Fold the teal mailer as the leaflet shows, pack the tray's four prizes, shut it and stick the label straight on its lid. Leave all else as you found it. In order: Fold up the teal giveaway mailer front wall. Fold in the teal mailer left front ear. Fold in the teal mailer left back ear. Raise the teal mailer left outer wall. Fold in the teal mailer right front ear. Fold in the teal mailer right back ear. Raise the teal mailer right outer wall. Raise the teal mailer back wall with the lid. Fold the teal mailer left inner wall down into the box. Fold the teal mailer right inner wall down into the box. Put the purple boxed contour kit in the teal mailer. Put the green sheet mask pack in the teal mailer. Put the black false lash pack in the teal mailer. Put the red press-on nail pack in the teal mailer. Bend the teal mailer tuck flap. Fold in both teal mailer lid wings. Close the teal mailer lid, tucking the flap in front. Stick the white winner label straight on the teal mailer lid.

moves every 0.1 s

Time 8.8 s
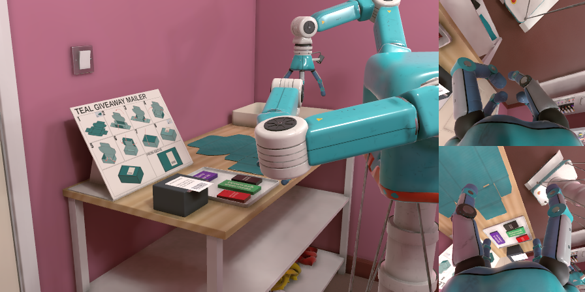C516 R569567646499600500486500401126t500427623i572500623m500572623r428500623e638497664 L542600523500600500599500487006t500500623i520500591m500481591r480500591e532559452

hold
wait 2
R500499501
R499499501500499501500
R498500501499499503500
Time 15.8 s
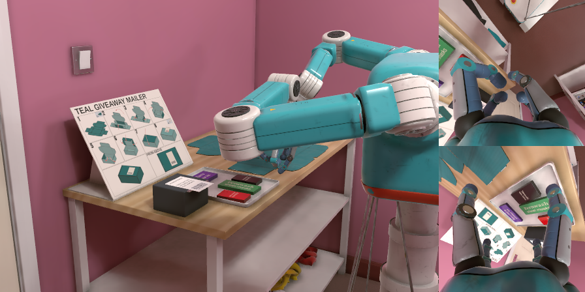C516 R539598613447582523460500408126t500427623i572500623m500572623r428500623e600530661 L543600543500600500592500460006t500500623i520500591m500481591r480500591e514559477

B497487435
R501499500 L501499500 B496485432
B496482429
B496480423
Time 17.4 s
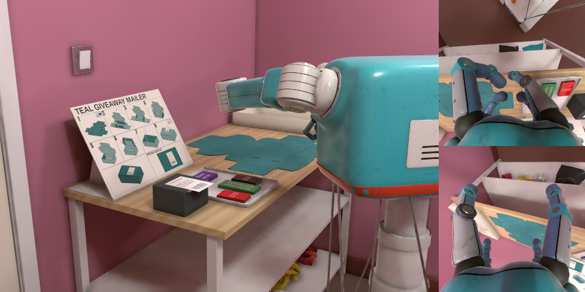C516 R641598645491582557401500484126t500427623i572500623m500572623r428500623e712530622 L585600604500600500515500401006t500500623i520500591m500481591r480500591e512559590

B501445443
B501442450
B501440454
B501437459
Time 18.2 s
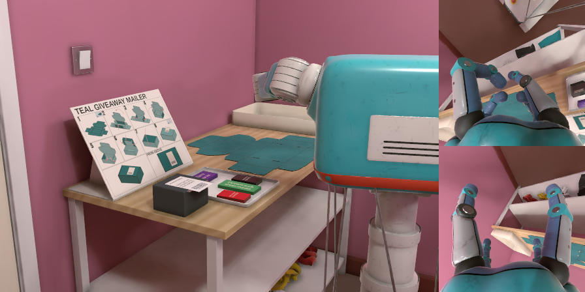C516 R680598634512582556402500522126t500427623i572500623m500572623r428500623e738530584 L612600617500600500478500402006t500500623i520500591m500481591r480500591e541559631

B499427481
R500499500 B498425487
B498424492
B497423492
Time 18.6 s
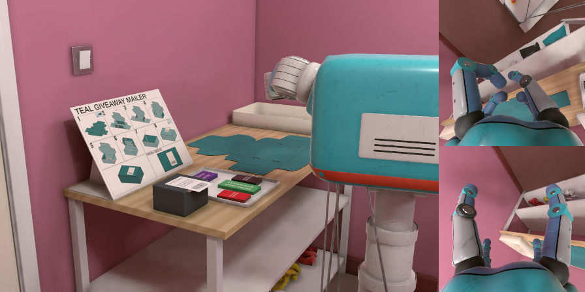C516 R689598629518582554405500531126t500427623i572500623m500572623r428500623e742530574 L620600619500600500469500405006t500500623i520500591m500481591r480500591e550559640

B497422500
B497421505
B496421504
B499421505
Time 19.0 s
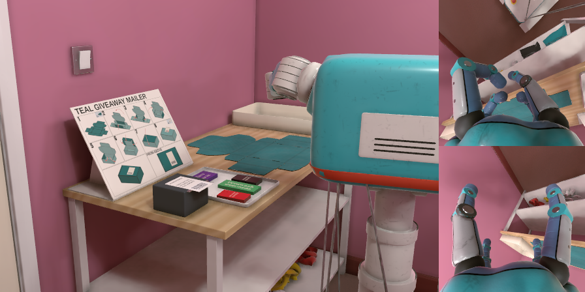C516 R688598631517582555405500530126t500427623i572500623m500572623r428500623e742530574 L619600619500600500470500405006t500500623i520500591m500481591r480500591e551559641

B506422497
B518421504
B528422513
R499500503 B536423515
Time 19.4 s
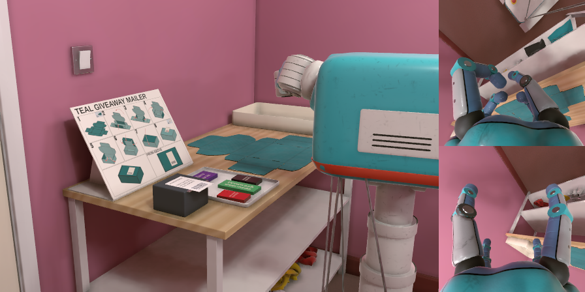C516 R696598636520582554406500535126t500427623i572500623m500572623r428500623e747530577 L627600628500600500465500406006t500500623i520500591m500481591r480500591e560559653

L498498498500499500500 B544424516
B550425516
B556425515
B560426514
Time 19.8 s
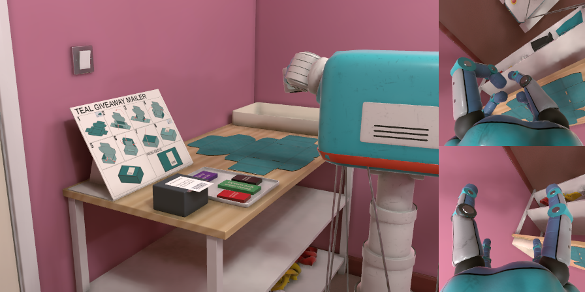C516 R707598660521582553407500537126t500427623i572500623m500572623r428500623e756530597 L638600653500600500464500407006t500500623i520500591m500481591r480500591e570559677

L500499499 B562427513
B563427513
B563428514
B560429514
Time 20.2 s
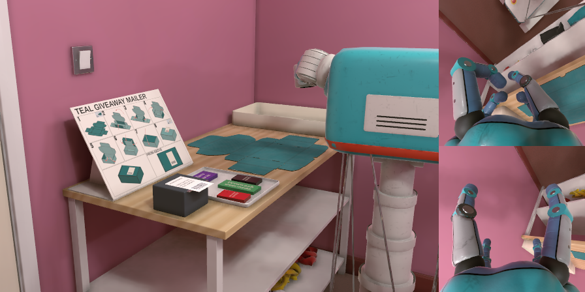C516 R721598685522582553408500539126t500427623i572500623m500572623r428500623e767530621 L651600681500600500461500408006t500500623i520500591m500481591r480500591e583559705

R499498498 B557429515
B551430516
B543430517
B536431518
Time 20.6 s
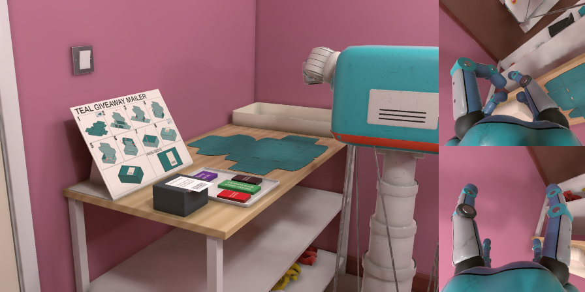C516 R731598705523582552409500541126t500427623i572500623m500572623r428500623e777530640 L661600701500600500460500409006t500500623i520500591m500481591r480500591e595559729

B527431519
B517431520
B507431522
B499431526
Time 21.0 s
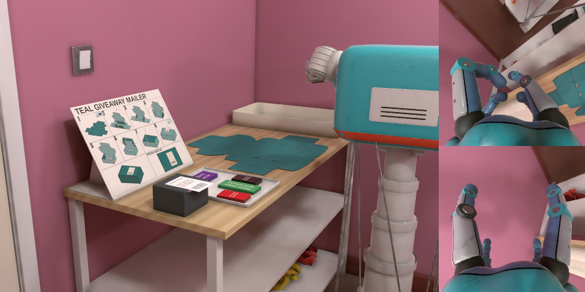C516 R733598713523582553408500539126t500427623i572500623m500572623r428500623e781530649 L663600708500600500461500408006t500500623i520500591m500481591r480500591e599559738

L498498499 B497431528
B495434509
L502499500 B496435510
R501499499 B497435526
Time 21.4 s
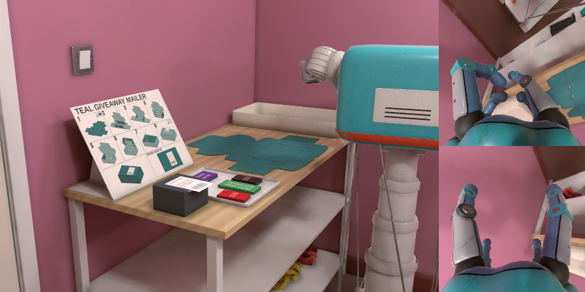C516 R730598716520582554406500535126t500427623i572500623m500572623r428500623e780530657 L660600708500600500465500406006t500500623i520500591m500481591r480500591e593559734

B498435543
R497498500 B498436550
B497439546
R501499500 B498441550
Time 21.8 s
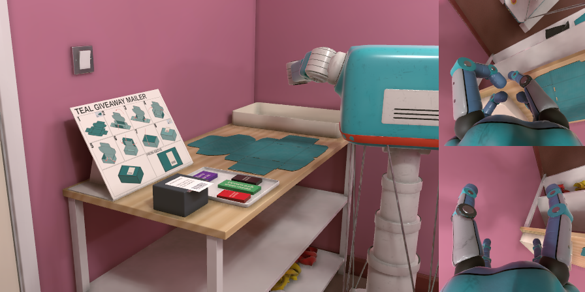C516 R714598727511582556402500519126t500427623i572500623m500572623r428500623e775530675 L647600708500600500481500402006t500500623i520500591m500481591r480500591e579559724

B498443551
L499499499 B500445561
B500447569
R499499500 B501450577
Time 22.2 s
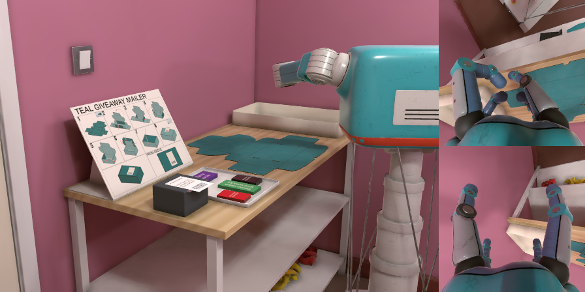C516 R696598737501582557400500501126t500427623i572500623m500572623r428500623e766530695 L633600705500600500499500400006t500500623i520500591m500481591r480500591e564559710

L499499500 B502452578
B502455579
B503458588
B503461588
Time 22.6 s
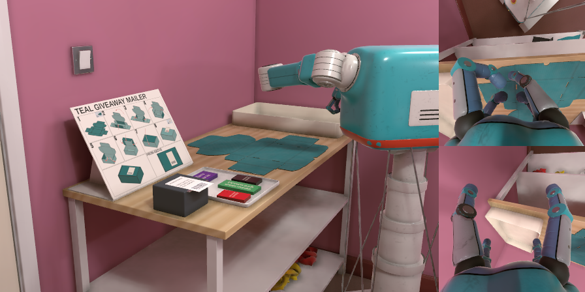C516 R672598744488582556402500479126t500427623i572500623m500572623r428500623e749530719 L618600699500600500522500402006t500500623i520500591m500481591r480500591e549559688

B504464587
R500499499 B505467586
L500499500 B506470591
R499499500500499500500 B506473591
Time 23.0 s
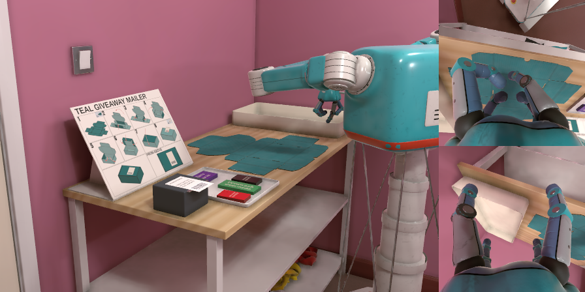C516 R644598746475582551410500456126t500427623i572500623m500572623r428500623e725530740 L602600690500600500544500410006t500500623i520500591m500481591r480500591e539559662

B507476589
B507479584
R500499500 B508482583
B508485580
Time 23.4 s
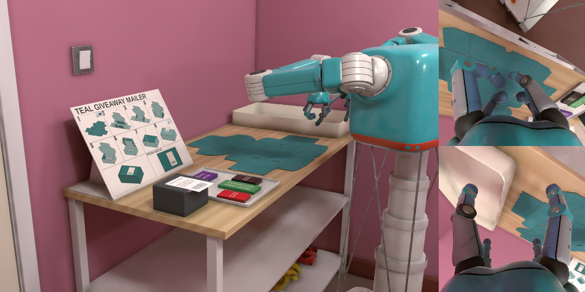C516 R618598742463582544423500436126t500427623i572500623m500572623r428500623e698530755 L590600678500600500564500423006t500500623i520500591m500481591r480500591e535559635

B508487576
B509490569
B509492562
B509494559
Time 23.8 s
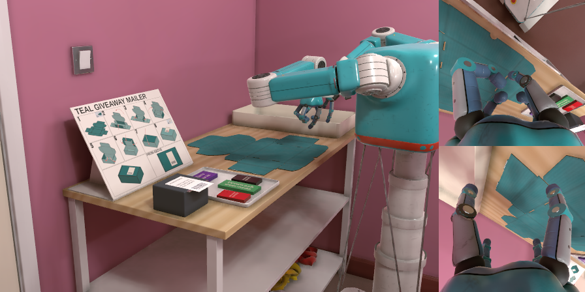C516 R597598735456582536437500422126t500427623i572500623m500572623r428500623e672530763 L582600666500600500577500437006t500500623i520500591m500481591r480500591e536559613

B508496553
B507497547
R501499500 B506499538
R501499500500501500500 B505500531
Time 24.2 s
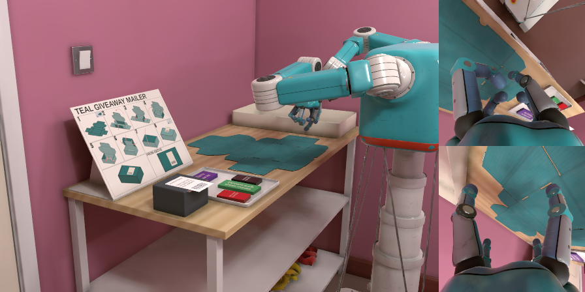C516 R584598728451582530447500415126t500427623i572500623m500572623r428500623e654530766 L577600659500600500585500447006t500500623i520500591m500481591r480500591e538559599

B504502524
B503503517
R502498500 L501498500 B502504509
hold
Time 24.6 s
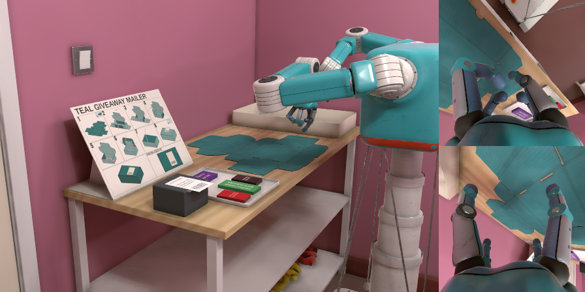C516 R579598726450582529450500413126t500427623i572500623m500572623r428500623e646530767 L576600656500600500587500451006t500500623i520500591m500481591r480500591e540559594

hold
hold
hold
B501500500
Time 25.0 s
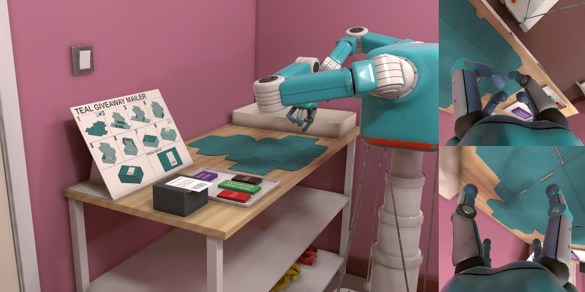C516 R579598726450582529450500413126t500427623i572500623m500572623r428500623e646530767 L576600656500600500587500451006t500500623i520500591m500481591r480500591e540559594

B507500499
B516500497
B518500494
B510500491
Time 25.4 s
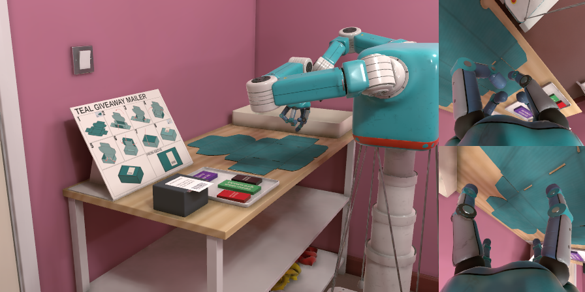C516 R573598729451582528450500413126t500427623i572500623m500572623r428500623e640530770 L569600659501600500587499451006t500500623i520500591m500481591r480500591e535559596

hold
hold
hold
hold
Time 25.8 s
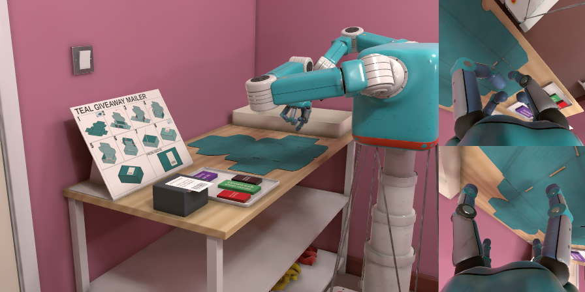C516 R575598730451582529449500414126t500427623i572500623m500572623r428500623e642530770 L570600660500600500586500450006t500500623i520500591m500481591r480500591e534559598

hold
hold
hold
hold
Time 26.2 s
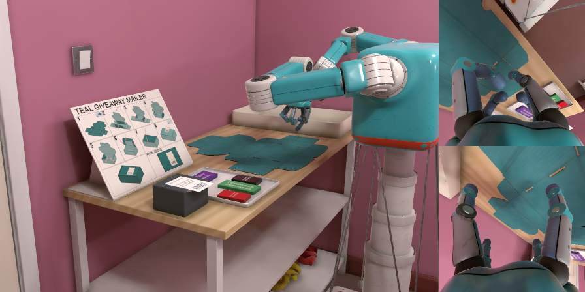C516 R575598730451582529449500414126t500427623i572500623m500572623r428500623e642530770 L570600660500600500586500450006t500500623i520500591m500481591r480500591e534559598

R494505499498500496500t500503500i497500500m500497500r503500500 L505503504501507499500e500495503 B500500500
R488512498495500492500t500512500i488500500m500488500r512500500 L510507508501514498500e500492507
R482519497493500489500 L511508510501516498500e501497509
R478523497491500486500t500510499i489500499m500489499r511500499 L511508510502516498500
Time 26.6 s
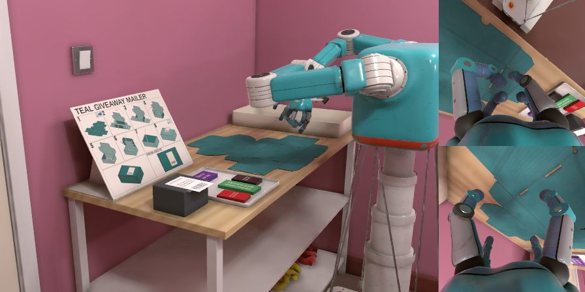C516 R569605729463590522449500414110t500438623i561500624m500561624r439500624e637532768 L574603664503600501575499434006t500500623i520500591m500481591r480500591e534557601

R476524496491500485500t500507499i490500499m500490499r510500499 L511508510502516498500
R476524497491500485500t500506500i489500500m500489500r511500500 L511509510501517498500
R477524498491500486500t500505500i488500500m500488500r512500500 L511509509501517498500
R477525497491500486500t500506500i487500500m500487500r512500500 L511508510502516497500
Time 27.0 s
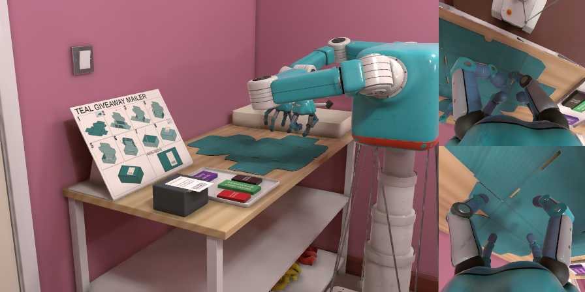C516 R559617727485599509449500414090t500446623i549500623m500549623r451500623e627540761 L579608668507600502555498417006t500500623i520500591m500481591r480500591e536560605

R478527497492499487500t500507500i495500500m500495500r505500500 L512508510502516497500
R482527498493499489500t500508500i495500500m500495500r505500500 L511509509501517498500
R490525499496500494500t500509500i497500500m500497500r503500500 L511509510501517498500
R496523500499500498500t500501500i493500499m500493499r507500499 L512508510502516498500
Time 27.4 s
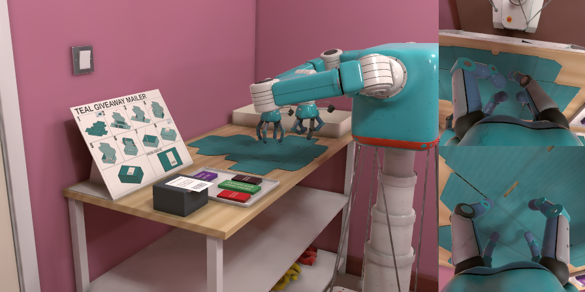C516 R552629726500600500450500413074t500455623i543500623m500543623r457500623e618552751 L584612673511599502532498405006t500500623i520500591m500481591r480500591e538563610

R499518500500500499500t500513498i475500494m500475494r525500494 L512508510502516498500
R500513500t500504500i495500500m500495500r505500500 L511508510502516498500
R500508500t500503500i505500501m500505501r495500501 L511509510502517498500
R500507499499500501500t500502501 L511509511501517498500
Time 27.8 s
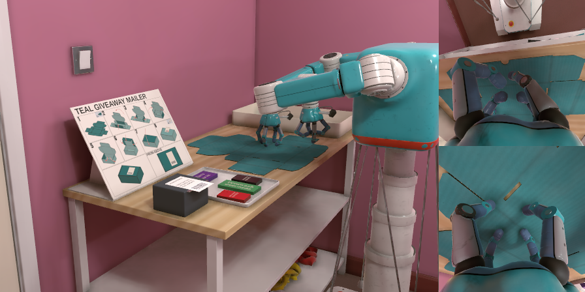C516 R552632726501600501450501414063t500456622i533500622m500533622r467500622e617555748 L589616677514599502507500400006t500500623i520500591m500481591r480500591e541565615

Ri511500502m500512502r489500502 L510509511501516498500
Rt500503501i510500502m500511502r490500502 L510509511501516497500
Rt500504501i510500501m500510501r490500501 L510509511502517497500
Ri511500501m500509501r490500501 L510509511502517498500
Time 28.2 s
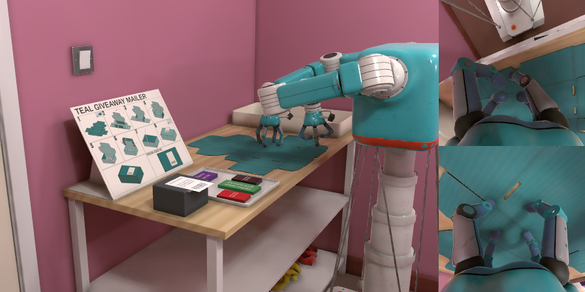C516 R552632726500600501449501414070t500456623i539500623m500540623r460500623e617555748 L594621682518598500482503402006t500500623i520500591m500481591r480500591e545568620

Ri510500501m500509501r490500501 L510509510501516498500
Rt500504500i508500501 L510509511501516498500
Rt500505500i507500501 L510512511502516498500
Ri498500500m500497500r503500500 L509515510502515498500
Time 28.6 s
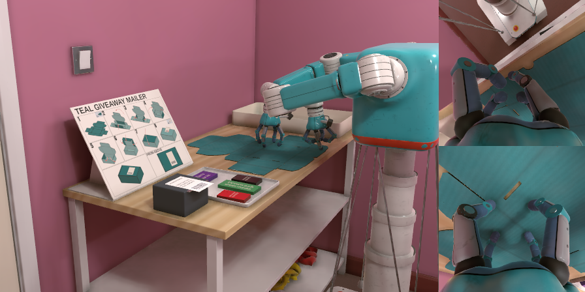C516 R552632726500600500449500414073t500457623i543500623m500543623r457500623e617555749 L599626687521598497458506409006t500500623i520500591m500481591r480500591e549570626

Rt500507499i490500499m500490499r510500499 L506518507501511498500
Rt500511498i484500497m500484497r516500497 L503519503500506499500
L501516501
Rt500509499i493500499m500492499r507500499 L500512501
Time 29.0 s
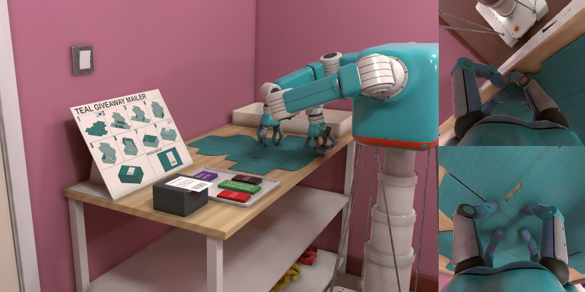C516 R552632727500600502449502414057t500460622i529500620m500530621r471500620e617555748 L600633688522598495451507413003t500497621i520500591m500481591r480500591e552574628

Rt500505500i502500501m500501501r498500501 L500509500500500500500
Rt500499501i513500503m500512502r487500503
Rm500514502 L500507501500500500500
R501507498t500499501i513500502m500515502r488500502 Lt500507505
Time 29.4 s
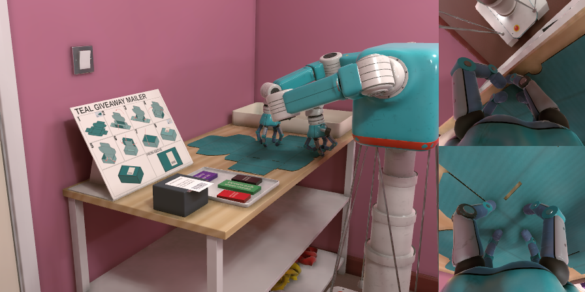C516 R552632726500600501450501414066t500457623i534500622m500536622r465500622e617555748 L600633688522598496450508413000t500494619i520500591m500481591r480500591e552574627

Rt500500501i512500502m500513502r489500502 Lt500508505
R499500501500500500500i512500501m500511501r490500501 L499500501500500500500t500509506
Rt500501501i511500501r490500501 Lt500510506
R500501501t500501500i508500500 Lt500511507
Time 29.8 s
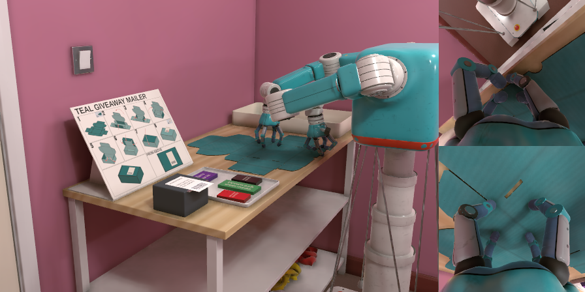C516 R551632727500600501450501414076t500458624i544500623m500547623r456500623e617555748 L600633688522597496450508414001t500495620i520500591m500481591r480500591e552574627

Lt500512507
Rt500501499m500497500r497500500 Lt500513507
Ri501500501m500494500r498500500 Lt500514507
R502504500i500500501r499500500 L499505498t500514507
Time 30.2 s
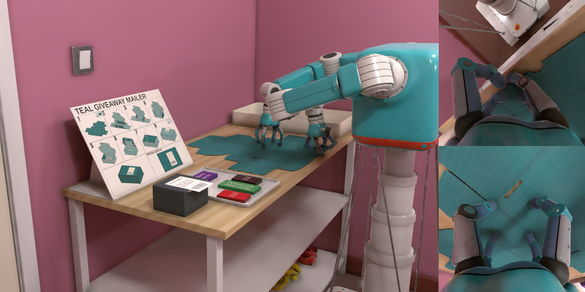C516 R551632726500600501450501414073t500459623i547500623m500545623r455500623e617555748 L600633689522597497450508414002t500496621i520500591m500481591r480500591e552574627

R503508499499501500500i499500501m500494500 L499510497498498501500t500515507
R503510499i498500501r501500500 L499511497t500516508
Ri498500501m500496500r503500500 Lt500518509
Ri498500501m500497500 Lt500519510
Ri497500501r505500501 Lt500520510
R502510500i496500501r506500501 Lt500522510
R502512500r507500501 L497507500t500523511
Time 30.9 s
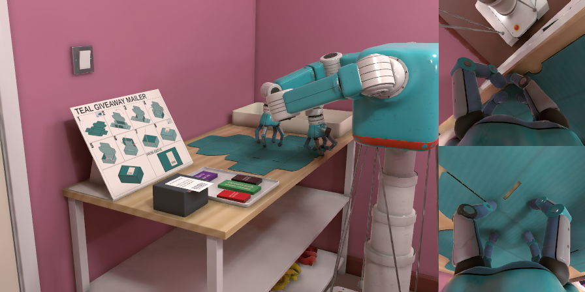C516 R552632726500600500449500414070t500459623i545500623m500542623r453500623e617555749 L600633688521598497451508413001t500495620i520500591m500481591r480500591e552574627

R502515500t500499501i495500501m500497500r508500501 L493504501t500524511
R502516500i494500502r509500501 L489503503t500524511
Ri493500501r510500500 L486505503t500523510
Rr511500500 L489506502t500522509
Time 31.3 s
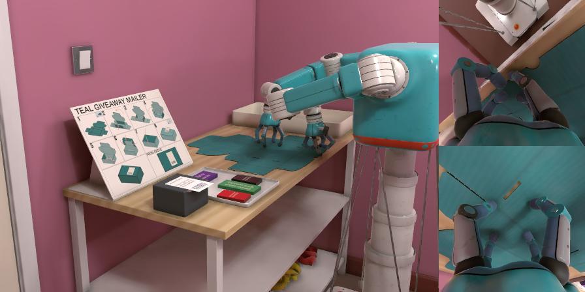C516 R552632726499600501449500414069t500459623i545500623m500541623r453500623e617556748 L598632689522597496451508413006t500500624i520500591m500481591r480500591e552573627

Ri492500501r512500499 L491507501t500523508
Ri491500501r513500499
Lt500522507
Ri490500501m500499500r507500500
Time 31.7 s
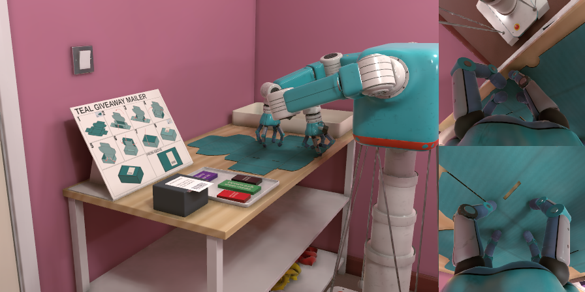C516 R552632726500600500450500414068t500459623i545500623m500541623r462500623e617556748 L598632690523597496451508413007t500501625i520500591m500481591r480500591e552573628

Ri489500501 L491507500501499507500t500522507
Rm500500499r498500501 L491506500506499514500
Ri488500501m500501500r496500501 L490505500509499517500
Rm500501500r495500501 L490505500509498518500
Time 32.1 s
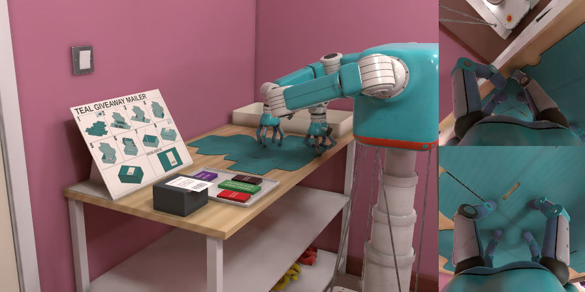C516 R552632726500600500449500414068t500458623i544500623m500540623r465500623e617556748 L598632690511599502450508414009t500503625i520500591m500481591r480500591e552571628

Ri489500500r495500501 L491505501509498518500t500518505
Rr495500501 L492504501509499518500
Rr494500501 L491503501509499518500t500515505
Rm500501500 L493501501509499517500t500510504
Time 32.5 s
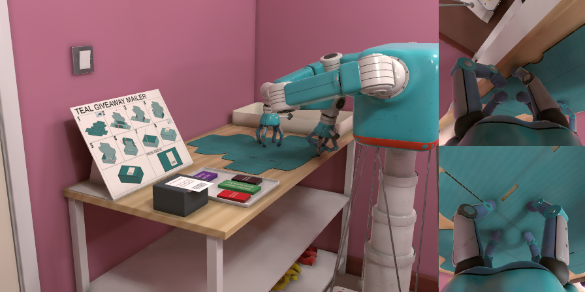C516 R552632726500600501449501414070t500457623i540500623m500541623r461500623e617556748 L598631689483597518448507415015t500509626i520500591m500481591r480500591e553568632

Ri493500501r495500501 L493497502509499516500t500508503
Ri494500501r495500501 L492493503508499514500t500506502
Rt500501500i496500501m500501501 L491490505507500512500
Rt500502500i498500501 L490488506506500510500t500498500
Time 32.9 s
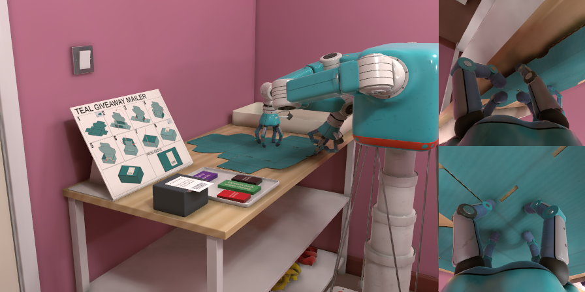C516 R551632726500600501449501414072t500456623i536500623m500541623r457500623e616556748 L597629689464589528447506415024t500518630i520500591m500481591r480500591e556566635

Ri501500502r498500501 L487488508505499508500t500492497
Rt500503500i503500502r499500501 L484487510504499506500t500492498
R505516500499499499500i506500502r501500501 L481486512505496503500t500488496
Rt500503500i509500502r503500501 L479485514507491500500t500488495
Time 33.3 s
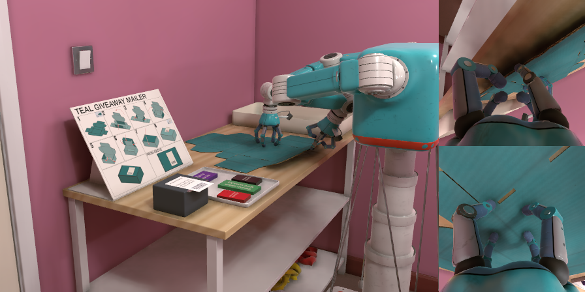C516 R551632727499600501449500414071t500457623i531500622m500541623r453500623e617556748 L594624691458585531448506415022t500515629i520500591m500481591r480500591e555563636

Ri512500502r505500500 L475487515508487497500t500487495e491494493
Ri515500502m500501501r507500500 L472490517508486494500t500489495
Ri517500502m500502501r509500500 L469494520507486493500t500489495
Ri519500502r510500500 L473498517506486492500
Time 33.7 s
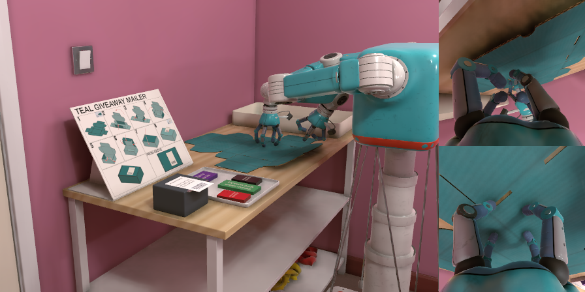C516 R551632727498600501449500414069t500458623i533500622m500541623r452500623e617555749 L583619697458585531469518407008t500502624i520500591m500481591r480500591e552562633

Ri520500502r511500500 L478498513506486493500t500498499
Ri520500502r512500500 L478502512505487493500
Rt500503501i521500502m500503501r512500500 L478507512504488493500
Ri522500502r513500500 L480511511504489494500
